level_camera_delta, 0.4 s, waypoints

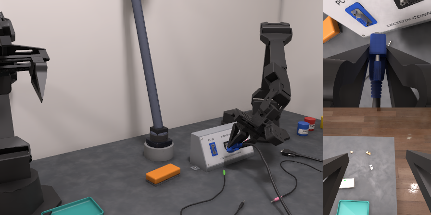R -238 132 510, 49 62 -61, -77 -2 -63, 66. L 218 371 882, -58 81 10, 79 54 28, 14. Camera 452, 0 27 96, 100 -1 0

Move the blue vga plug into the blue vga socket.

R500500500 L487502497518489479496
